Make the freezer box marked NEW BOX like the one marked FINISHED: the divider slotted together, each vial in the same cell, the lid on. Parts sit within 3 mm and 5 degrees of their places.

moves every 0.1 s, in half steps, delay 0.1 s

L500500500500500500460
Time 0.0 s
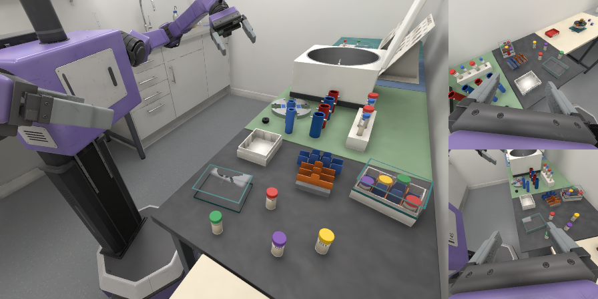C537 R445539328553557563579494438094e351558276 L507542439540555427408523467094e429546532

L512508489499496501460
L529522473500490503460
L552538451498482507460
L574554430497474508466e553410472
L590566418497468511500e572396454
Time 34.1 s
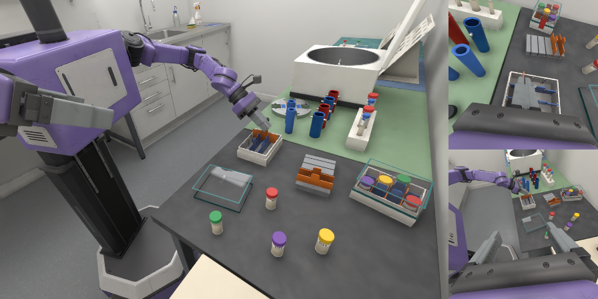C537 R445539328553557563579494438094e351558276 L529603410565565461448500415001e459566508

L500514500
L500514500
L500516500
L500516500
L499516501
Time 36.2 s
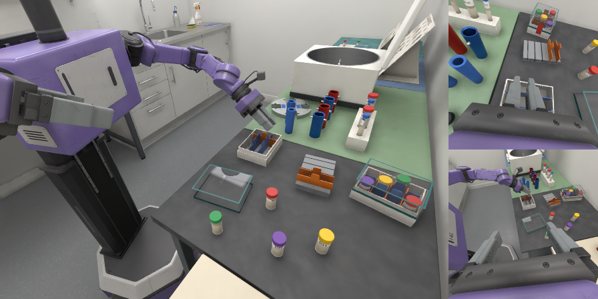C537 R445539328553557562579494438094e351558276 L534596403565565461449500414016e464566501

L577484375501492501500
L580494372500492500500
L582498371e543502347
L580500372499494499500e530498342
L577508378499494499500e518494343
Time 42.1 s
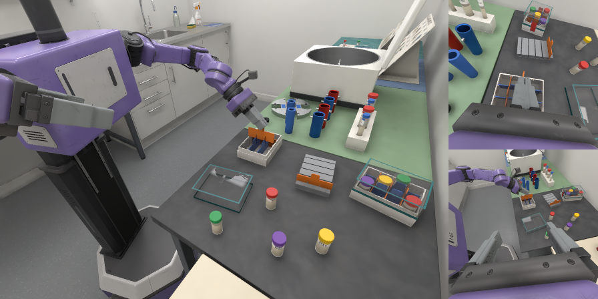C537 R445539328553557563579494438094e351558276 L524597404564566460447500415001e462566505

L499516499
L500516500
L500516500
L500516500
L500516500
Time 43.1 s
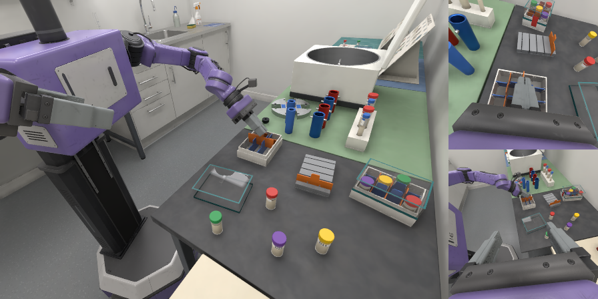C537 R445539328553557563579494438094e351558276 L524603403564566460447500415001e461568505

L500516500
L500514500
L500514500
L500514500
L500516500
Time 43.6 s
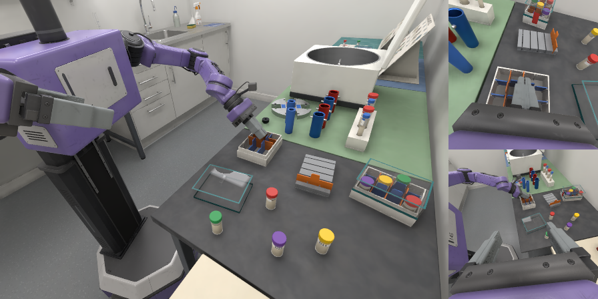C537 R445539328553557563579494438094e351558276 L524606403564566460447500415001e461569504

hold
L500508500
hold
hold
hold
L500502500500498500515
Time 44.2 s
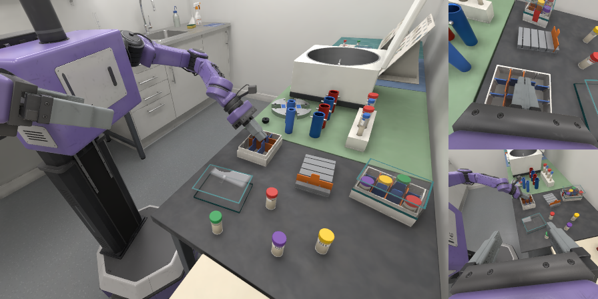C537 R445539328553557563579494438094e351558276 L524608403564566460447500415001e460569504

hold
hold
L500500500500500500500
L500496500
L501472499
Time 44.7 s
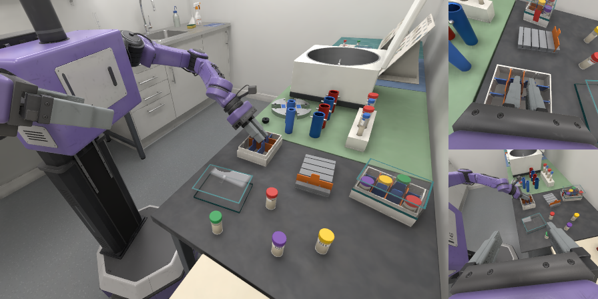C537 R445539328553557563579494438094e351558276 L524608403564566461448500415016e461569504

L506446492
L522424468500498500500
L540420438e549486435
L561438407500496500500e560496400
L576464388500494500500
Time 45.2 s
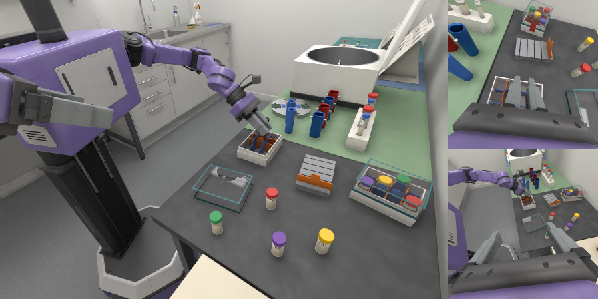C537 R445539328553557562579494438094e351558276 L529596396565566461449500414016e467567497

L583484378500492500500
L585494374
L585496371499494499500
L583500372499494499500
L579508379500494497500
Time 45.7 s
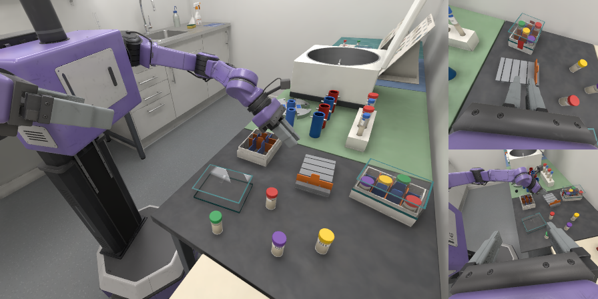C537 R445539328553557562579494438094e351558276 L546594372566566464452499412016e476566468

L571516392500494497500
L550526422
L530528453
L513528479
L504522493
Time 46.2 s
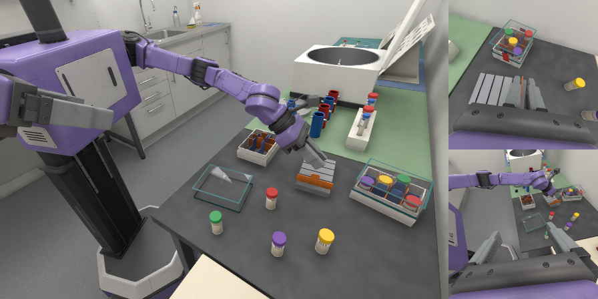C537 R445539328553557563579494438094e351558276 L555599357567566466455500411016e475564448

L504514499
L501508499
hold
hold
hold
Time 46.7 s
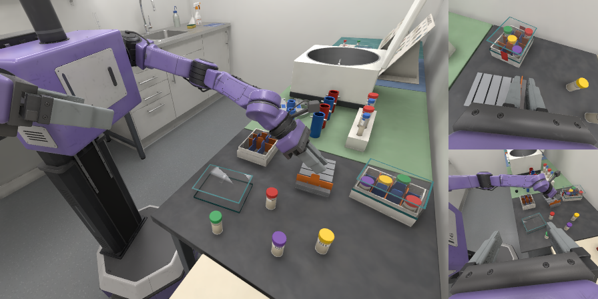C537 R445539328553557563579494438094e351558276 L556600357567565466455500411016e474565447

L501514501500498500500
L501528501e493518493
L500540500
L499538501
L499528501
hold
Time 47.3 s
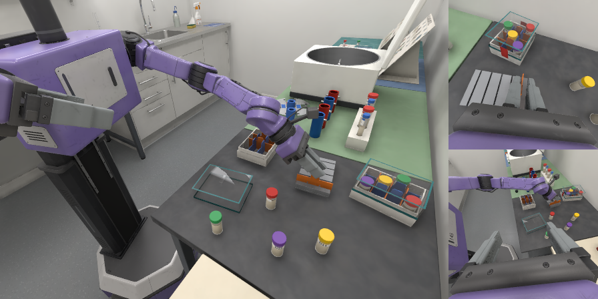C537 R445539328553557563579494438094e351558276 L556606357568565466456500410016e473568446

hold
hold
hold
L500500500501500501484
hold
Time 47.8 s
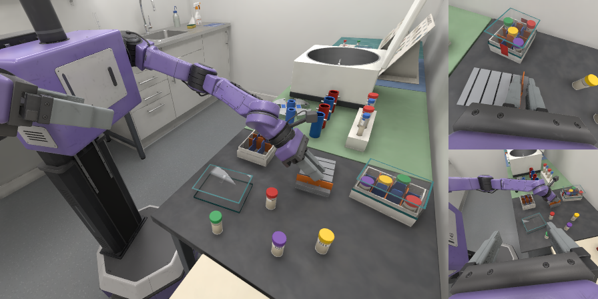C537 R445539328553557563579494438094e351558276 L556607357568566467456500410005e473569446

L500500500
hold
L500496500
L500472500
L497440503
L485408517
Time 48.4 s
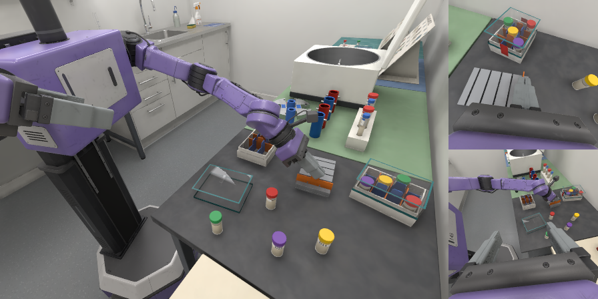C537 R445539328553557563579494438094e351558276 L556605357567566467456500410001e474567446

L468390536500502500500
L443408565500504500500
L422436590500506500500e510494630
L406468607500508500500
L397486616499508501500
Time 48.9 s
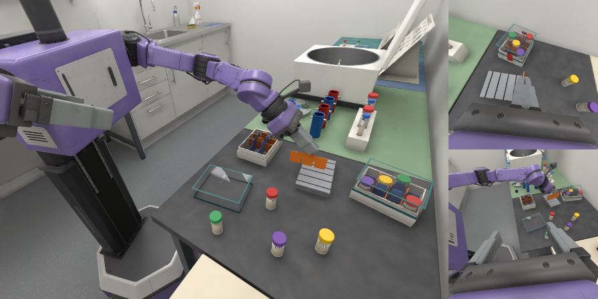C537 R445539328553557563579494438094e351558276 L547588366567566465454500411001e477563465

L394496618500508500500
L393502617501508501500
L397510613501508501500
L406520602
L431528576e455508586
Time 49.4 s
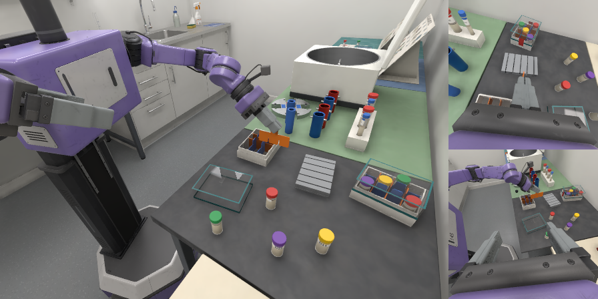C537 R445539328553557563579494439094e351558276 L527588389565565461449500414001e470563493

L456532547
L478530523501502501500
L493522510
L497514503
hold
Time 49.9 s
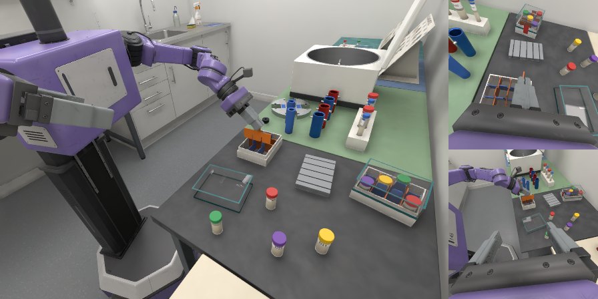C537 R445539328553557563579494438094e351558276 L520593396564566461448500415001e466565499

hold
hold
L500502500
L500506500
L499510501497500500500
L499512501
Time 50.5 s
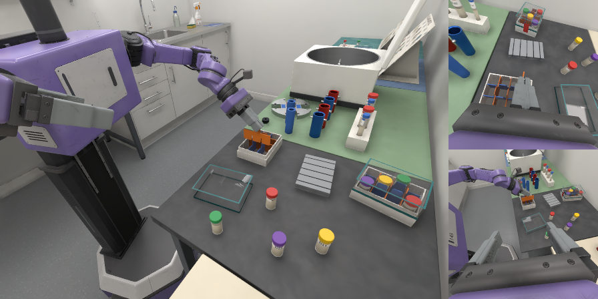C537 R445539328553557563579494438094e351558276 L520594396564566461448500415001e465565500

L500514503
L500514503
L501516501
L500516500
L500516500
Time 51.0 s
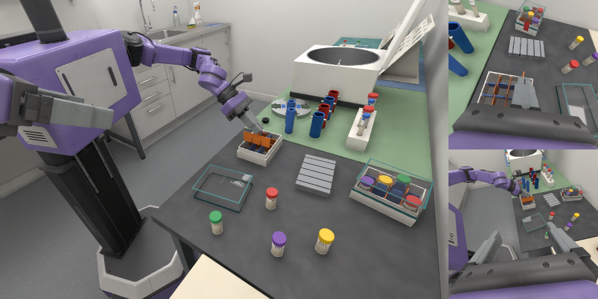C537 R445539328553557563579494438094e351558276 L520596397564565460448499415001e465566500

L500516500
L500516500
L500516500
L499514499
L500514500
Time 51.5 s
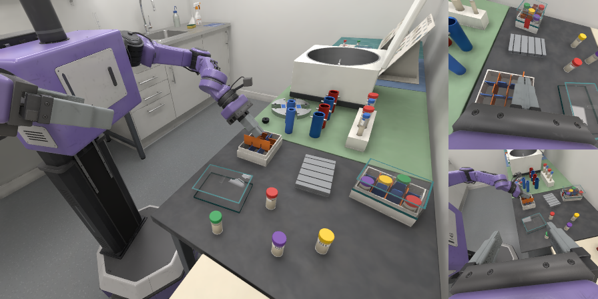C537 R445539328553557563579494438094e351558276 L520600397564565460448499415001e464568500

L499514501
L499514501
L499516501
L500516500
L500516500
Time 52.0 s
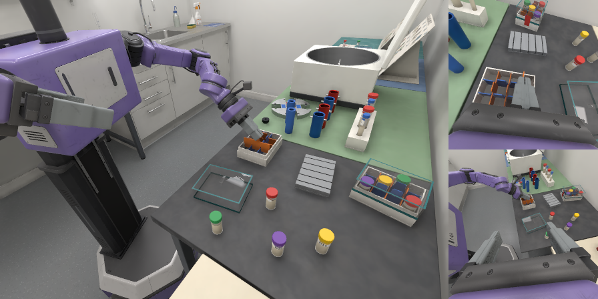C537 R445539328553557563579494438094e351558276 L520602397564565460448499415001e464569500

L500516500
L500516500
L500516500
L500514500
L500514500
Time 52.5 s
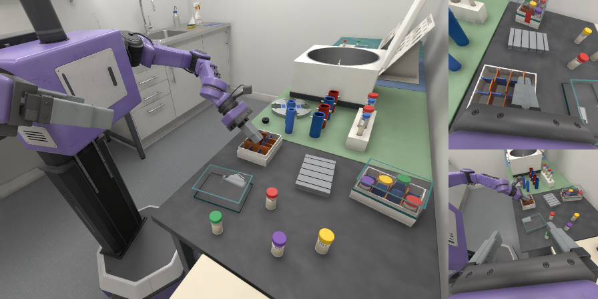C537 R445539328553557563579494438094e351558276 L520606397564565460447499415001e463570500

L500514500
hold
hold
hold
L500504500500500500533
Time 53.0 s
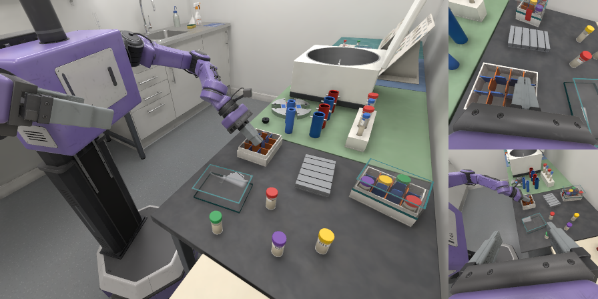C537 R445539328553557563579494438094e351558276 L520607397564565460448499415001e463570500

hold
L500502500
hold
L499494499
L499474499500502500500e501496501
L496448493500504500500e507486499
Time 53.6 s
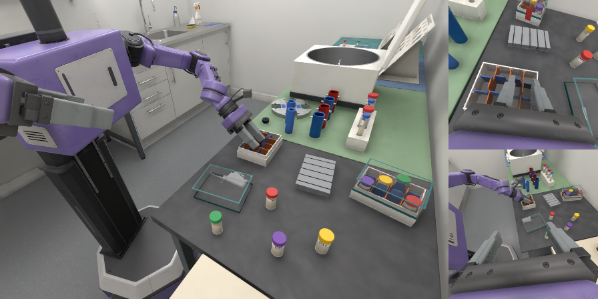C537 R445539328553557563579494438094e351558276 L520608397564565460448499415034e463570500

L485426467501512501500e519480482
L472420435501520501500
L458436400503530500500
L447462377504538502500
L441484364504542502500
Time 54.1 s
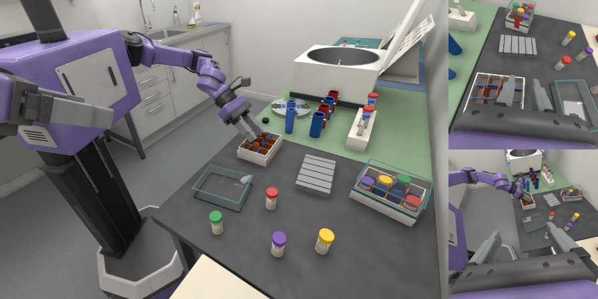C537 R445539328553557563579494438094e351558276 L516595387559566454438500421034e469567492

L439494359503544503500e534506405
L436498359503544503500e529508399
L435500358503546503500e523508396
L435500358503546503500e517504393
L434500359503546503500e512502390
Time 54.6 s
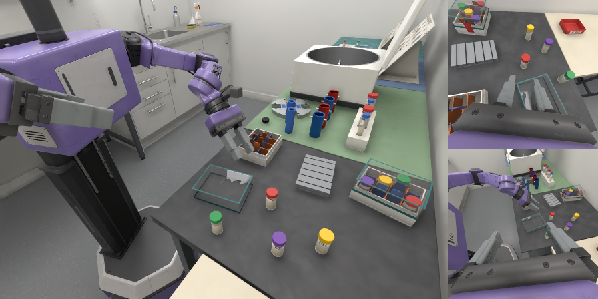C537 R445539328553557563579494438094e351558276 L504594359542569441418501442034e474568473

L434500359501544501500
L436502362501544501500
L440510372501542501500
L447518388501536501500
L463526422501526501500
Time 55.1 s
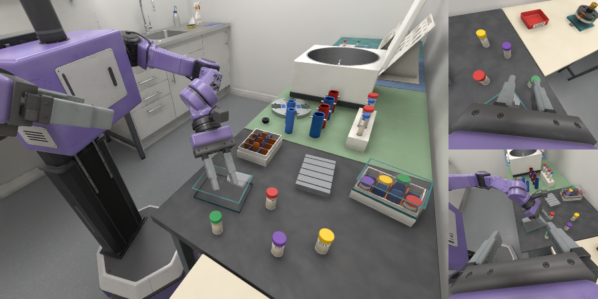C537 R445539328553557563579494438094e351558276 L492595333522570433405500469034e475567451

L477528455
L491526481
L497520494
hold
hold
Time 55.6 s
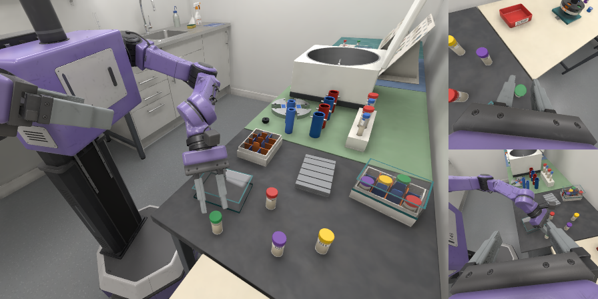C537 R445539328553557563579494438094e351558276 L488600325516571431403500477034e473568446

hold
hold
hold
L500514500500502500504
L500526500
L500536500
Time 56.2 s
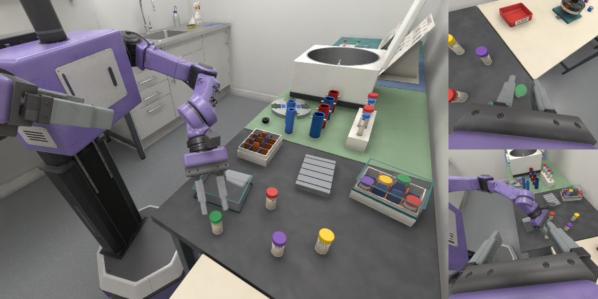C537 R445539328553557563579494438094e351558276 L488602325516571431403500478038e473569446

L500534500499500499500
L500524500
hold
hold
hold
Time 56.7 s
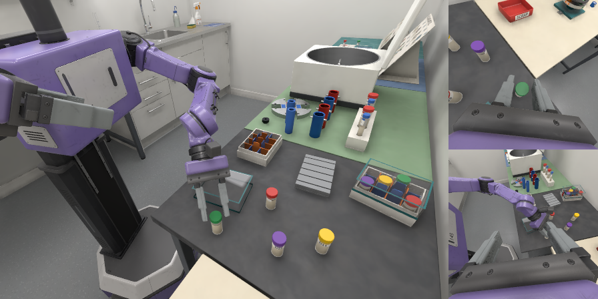C537 R445539328553557563579494438094e351558276 L488606325516570431403500478038e472572447

hold
L500500500500500500483
hold
hold
hold
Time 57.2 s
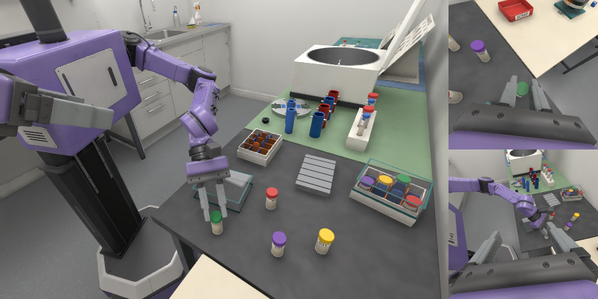C537 R445539328553557563579494438094e351558276 L488606325516570431403500478027e472572447

L500496500500500500493
L500474500500500500504e501494499
L500446503
L504412510500498500500
L511390526500494500500
L521392554500486500500
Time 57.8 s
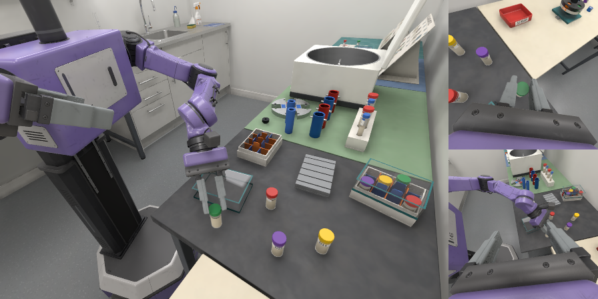C537 R445539328553557563579494438094e351558276 L489595326517570431403500477027e474567447

L530410584501478501500
L540440610501470501500e517476591
L547468629501466501500
L552488637500464500500
L554498642500462500500
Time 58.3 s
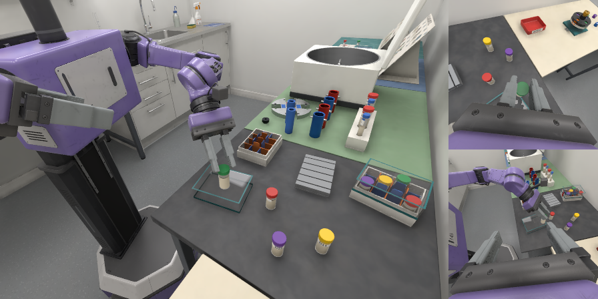C537 R445539328553557563579494438094e351558276 L496583346529570435409500459027e477562464

L552500643500462500500
L551502644501462501500
L551502644501462501500e473498611
L552502643501462501500
L552502643500462500500
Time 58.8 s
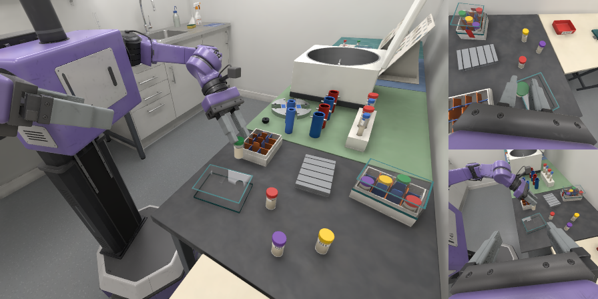C537 R445539328553557563579494438094e351558276 L506583373544570444422500438027e473561486

L551502644501462499500
L552502646501460499500
L549504643501462501500
L545514633501464501500e447494580
L539522614501470501500e451498565
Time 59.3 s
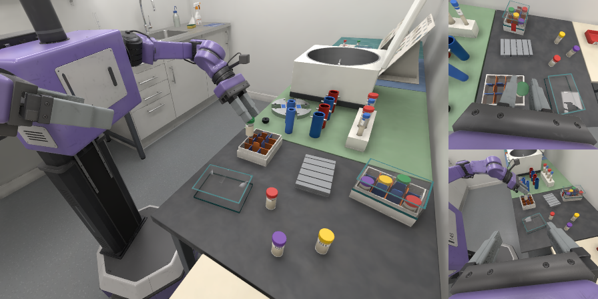C537 R445539328553557563579494439094e351558276 L516584401556571457439500420027e464558505

L527528581500478500500
L517530547
L508524520
L503520506
hold
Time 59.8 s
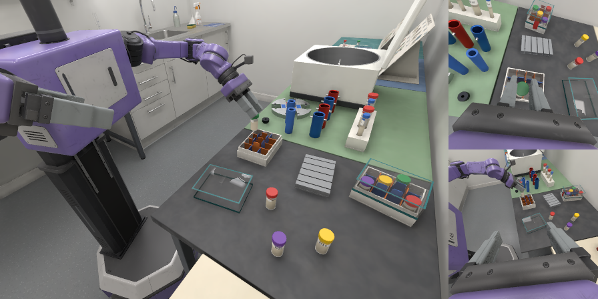C537 R445539328553557563579494438094e351558276 L519589411560571462447500415027e459559511

hold
hold
hold
hold
L499514501
L499526501503500500500
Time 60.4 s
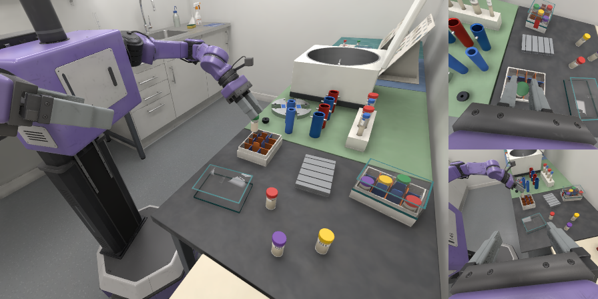C537 R445539328553557563579494438094e351558276 L519590411560571462447500415027e459559511

L499542501
L500548500
L500552500
L499554499
L499550501
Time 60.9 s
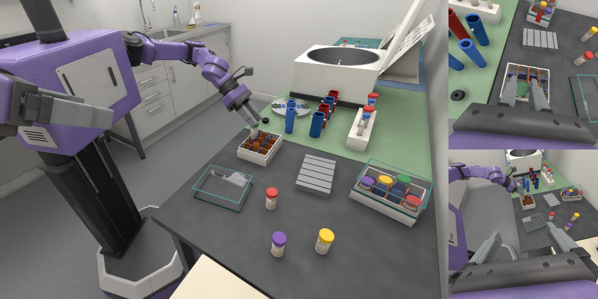C537 R445539328553557563579494438094e351558276 L519599411560571463447501415027e458562510

L500542500
L500532500
L499522499
hold
hold
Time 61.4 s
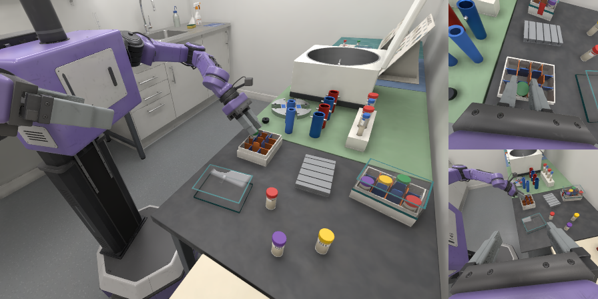C537 R445539328553557563579494438094e351558276 L519605411560571463447501415027e458564510

L500502500
hold
hold
L500502500499500501510
L500502500499500501509
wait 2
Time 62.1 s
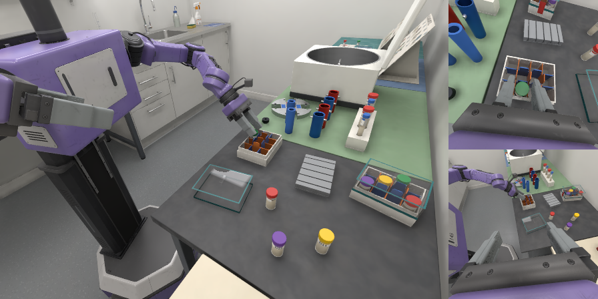C537 R445539328553557563579494438094e351558276 L519605411560571463447500415036e458564510

L500484497
L500462492
L503442465499504499500
L505436429499508499500e543498449
L506446393499512496500e558508418
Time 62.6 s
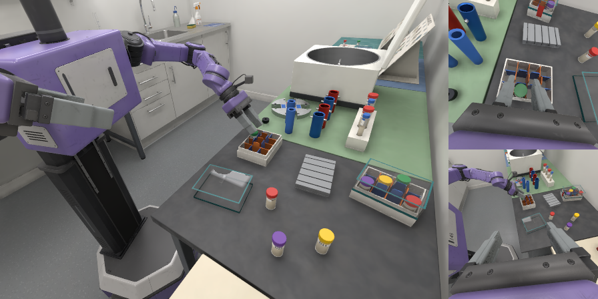C537 R445539328553557563579494438094e351558276 L519600409560571462447500415036e461562508

L508466369499514496500e563516397
L509482355497516497500e559520387
L509494352497516497500
L509496349496518496500
L508498347496518496500
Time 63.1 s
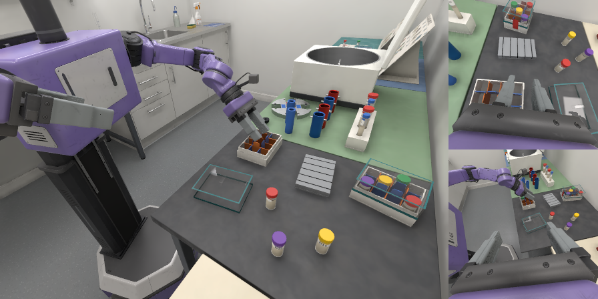C537 R445539328553557562579494438094e351558276 L521594383557569456439500421036e472566486

L508498347496518496500
L508500347496518496500
L507504356496516496500e508510374
L507514367496516496500
L503522395497512497500
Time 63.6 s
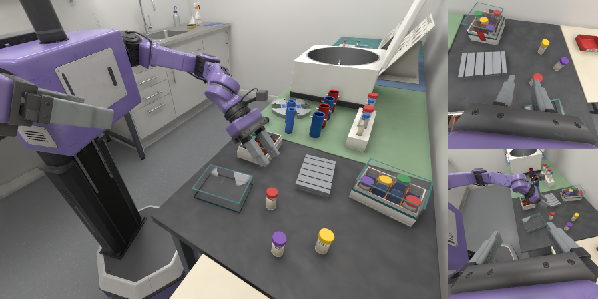C537 R445539328553557562579494438094e351558276 L523594354553567448430500428036e476567462

L502528432
L501528466
L502524487
L500516497
hold
